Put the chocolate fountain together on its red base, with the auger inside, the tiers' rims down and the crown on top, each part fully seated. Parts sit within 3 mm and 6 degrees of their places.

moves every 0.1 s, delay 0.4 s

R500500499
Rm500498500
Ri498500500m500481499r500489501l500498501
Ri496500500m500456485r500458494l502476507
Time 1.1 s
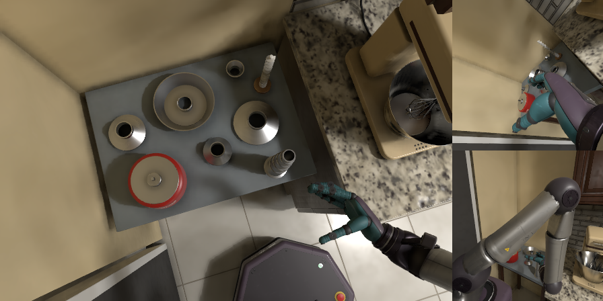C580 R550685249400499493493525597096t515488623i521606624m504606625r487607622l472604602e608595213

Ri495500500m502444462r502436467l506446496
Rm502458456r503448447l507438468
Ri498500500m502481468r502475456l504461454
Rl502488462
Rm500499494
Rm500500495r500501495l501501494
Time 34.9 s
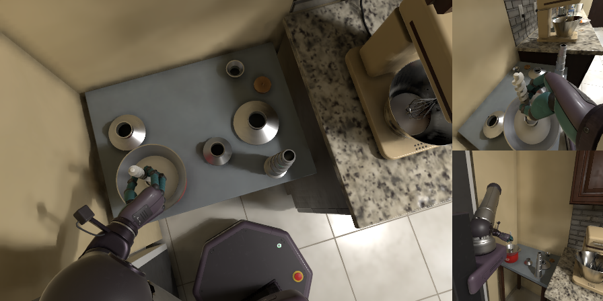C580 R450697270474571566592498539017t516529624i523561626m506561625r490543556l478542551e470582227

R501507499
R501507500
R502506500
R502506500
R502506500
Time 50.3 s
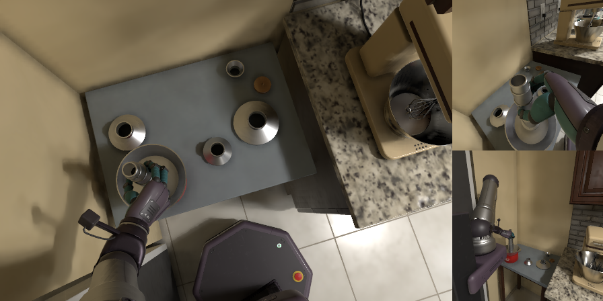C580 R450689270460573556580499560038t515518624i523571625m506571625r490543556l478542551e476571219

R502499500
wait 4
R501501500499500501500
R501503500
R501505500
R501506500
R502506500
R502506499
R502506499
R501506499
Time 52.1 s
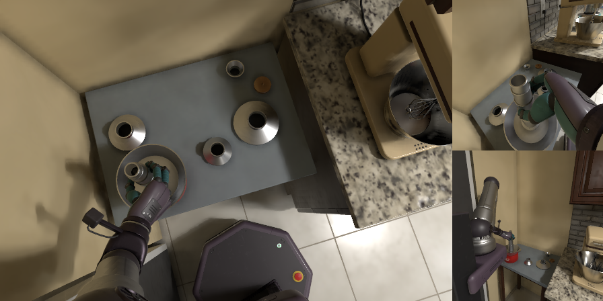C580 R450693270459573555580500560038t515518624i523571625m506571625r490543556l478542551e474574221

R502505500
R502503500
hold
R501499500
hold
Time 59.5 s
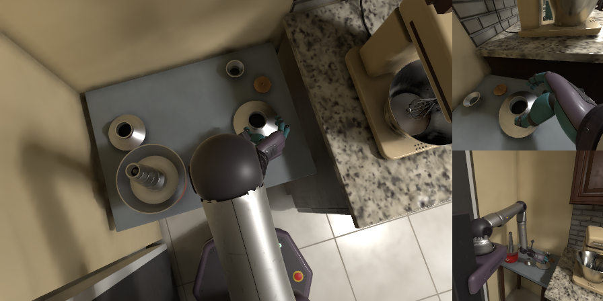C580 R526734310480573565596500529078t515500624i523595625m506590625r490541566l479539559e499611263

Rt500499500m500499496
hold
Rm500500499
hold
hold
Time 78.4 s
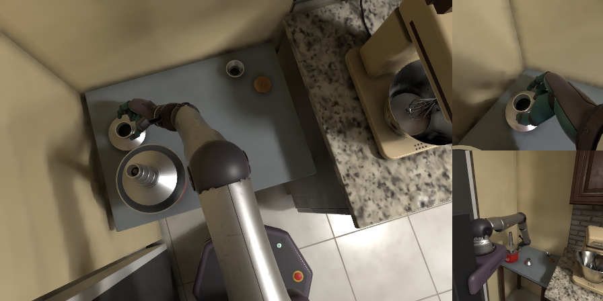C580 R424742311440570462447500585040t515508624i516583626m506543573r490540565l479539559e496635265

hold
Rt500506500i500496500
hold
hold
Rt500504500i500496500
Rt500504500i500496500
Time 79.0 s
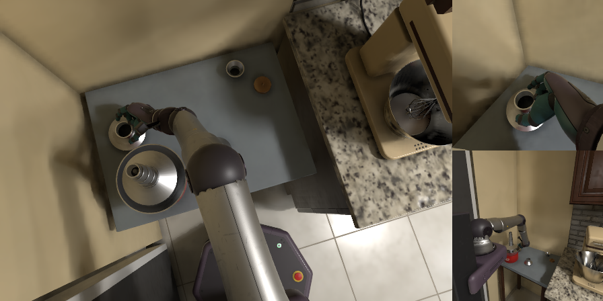C580 R422746310440571463447500585045t515505624i515588626m506543574r490540566l479539560e495638265

Ri500496500
Rt500503500i500495500
Rt500503500i500495500
Rt500504500i500495500
hold
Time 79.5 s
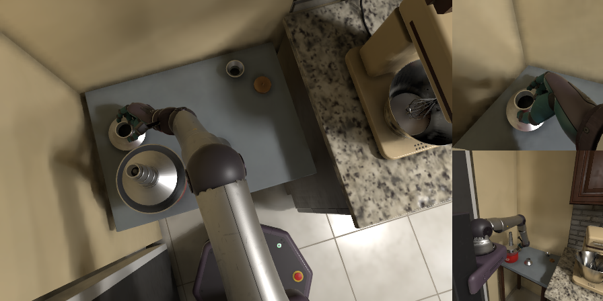C580 R423746310440571463447500585034t515513624i515581626m506543574r490540566l479539560e495638265

Rt501509499i501491499m500500497r500500498l500501498
Rt502515498i502485497r500500497l501500497
R501494499t501516498m500500497
R501485499t501517497i501483497m500500497r500500497l501501497
R501473499m500500497r500500497l501500498
R501465499m500500497l500500498
R501464499m500500497r500500497l500500498
R501468499
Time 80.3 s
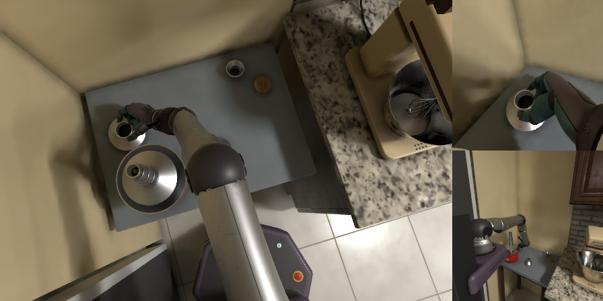C580 R423745310440571463447500585030t515515624i516577625m506543571r490540563l479539557e495638265

R501477499m500500497r500501497l500501498
R500486500
Rm500500497l500501498
Rm500501498r500501498
hold
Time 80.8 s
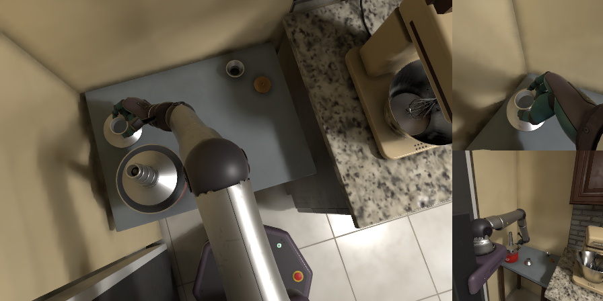C580 R423733310440571463447500585029t515516624i514577625m506544567r490540559l479540554e495627264

R501499499
R503498499500501500500m500501499r499502499l500501499
R510493501500504500500
R520487503500508500500
R533479505500514500500e528472503
R544473507500518500500e534464501
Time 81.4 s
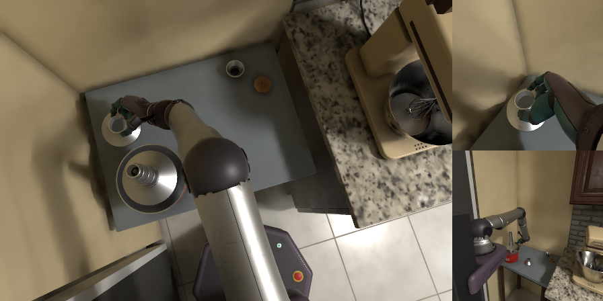C580 R422731310440571463447500585030t515516624i514577625m506545563r490542556l478541551e495624264

R551468507500521500500e534458497
R554466507500522500500
R553463504500523500500
R552461500500523500500
R549457493500523500500
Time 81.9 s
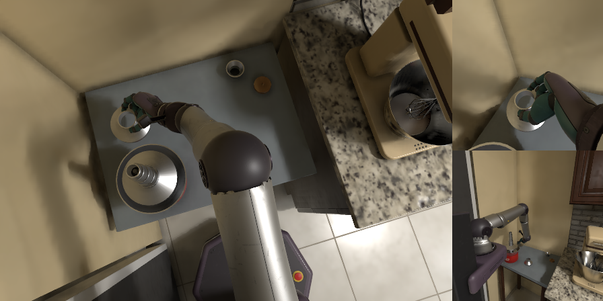C580 R433724312435571473461500592030t515516624i514577625m506545563r490543556l478542550e502616265

R545453486500522500500
R539450478500521500500
R532448471500519500500e493443459
R526448464500517500500e490444453
R521448460500515500500
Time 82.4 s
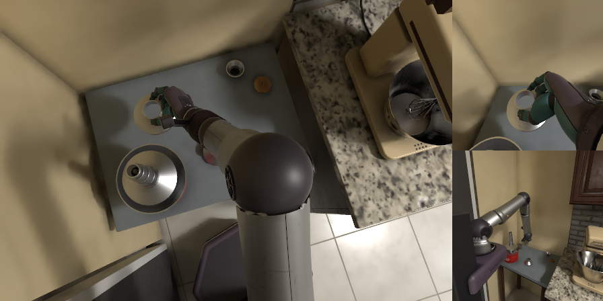C580 R453709314429571495492499600030t515516624i514577625m506545563r490543556l478542550e511596260

R518449457500514500500
R515449456500513500500
R513449454499513501500
R511449454499513501500
R506454457500513501500t500516497i503483497
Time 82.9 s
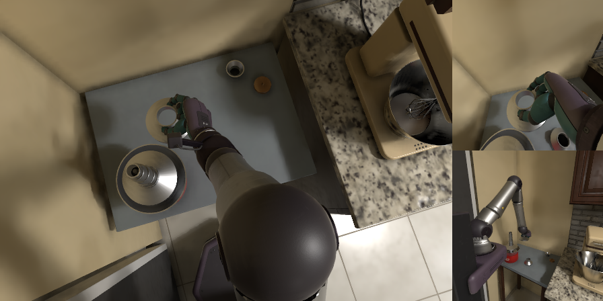C580 R465690304430571512516499599030t515516624i514577625m506545563r490543556l478542550e510574243

R499460461500512500500
R490468466500511500500
R483474470500509500500
R475481474500508501500
R469488477499508501500
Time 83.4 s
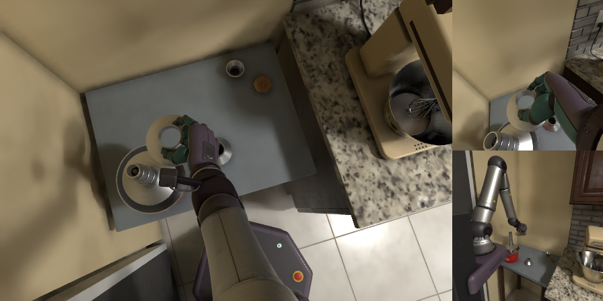C580 R470670287434571525535500594030t514516624i515577625m506545563r490543556l478542550e510555216

R464494481499508500500
R462501483499508500500t503517498i501483497
R466513484499507500500
R472524487500505500500
R483535492500503500500
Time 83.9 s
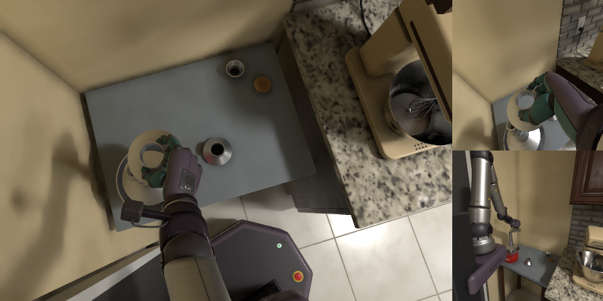C580 R462660275438570534548500588030t513516624i516577625m506545563r490543556l478542550e509550197

R491540496
R498543499
R501542499
R502538499
R502530499
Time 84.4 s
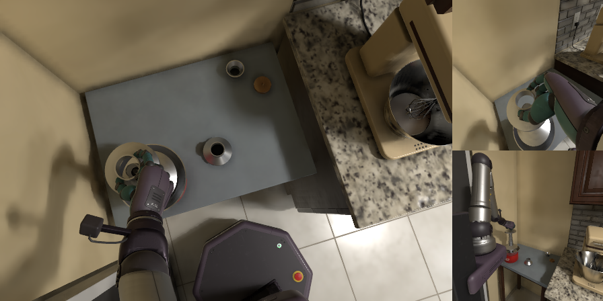C580 R450668270441571539555500584030t514516624i515577625m506545563r490543556l478542550e498553200

R502519499
hold
hold
hold
hold
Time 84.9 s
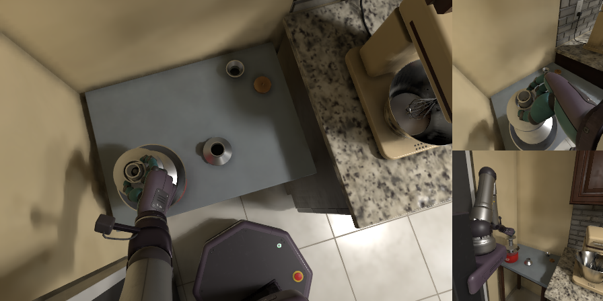C580 R450683270441571539555500584030t514516624i515577625m506545563r490543556l478542550e483563212

hold
hold
R502500500
hold
Rt503517497
hold
R502499500
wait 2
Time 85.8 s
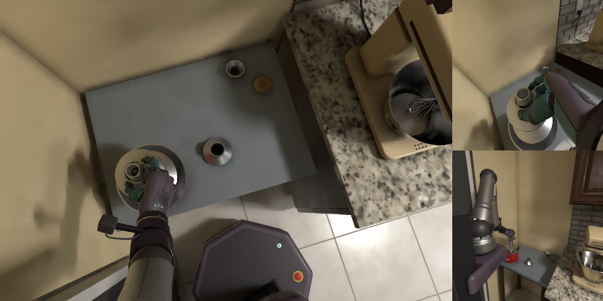C580 R450685270441571539555500584030t514516624i515577625m506545563r490543556l478542550e481565214

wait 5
R502500500
R502501499
R502503499
R502505498
R501506499
R501506499
R501507500
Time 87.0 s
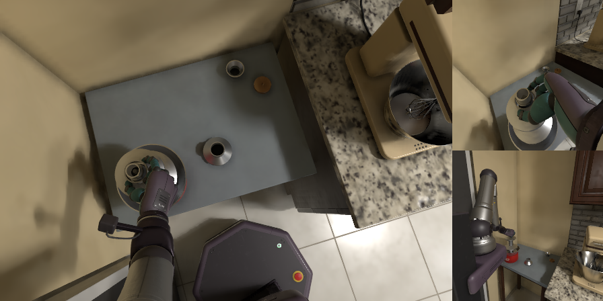C580 R450685270441571539555500584030t515516624i515577625m506545563r490543556l478542550e481565214

R502507500
R502507500
R501506500
R501506499
R501506499
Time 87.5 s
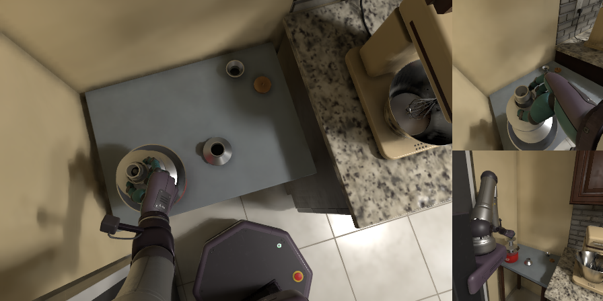C580 R450687270441571539555500584030t515516624i515577625m506545563r490543556l478542550e479567216

R501506499
R502507500
R502507500e492507502
R502507500
R501506499
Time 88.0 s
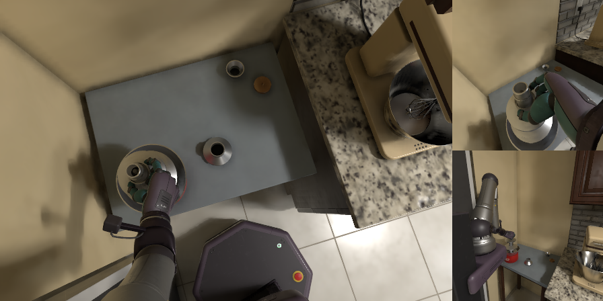C580 R450690270441571539555500584030t515516624i515577625m506545563r490543556l478542550e477570218

R502507499
R502507500
R502507500
R501506500
R501506499
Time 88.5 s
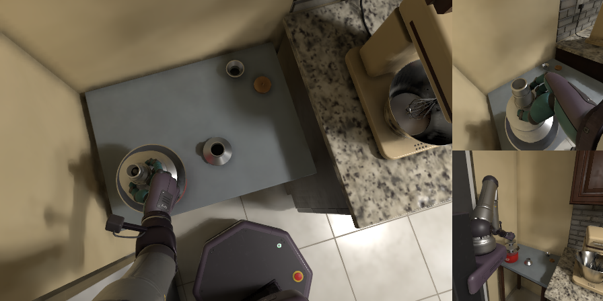C580 R450693270441571539555500584030t516516624i515577625m506545563r490543556l478542550e474572219

R501506499t500517497
R501507500
R502506500
hold
hold
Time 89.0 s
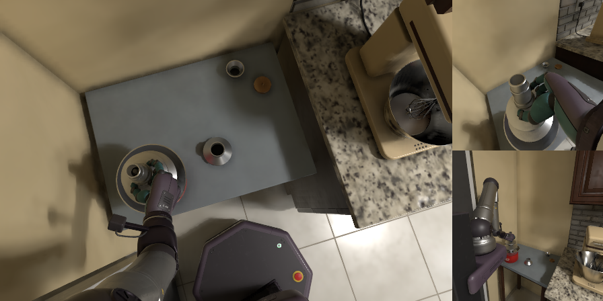C580 R450696270441571539555500584030t516516624i515577625m506545563r490543556l478542550e472575221

R501502500500501500500
R501499500500500500500
hold
hold
hold
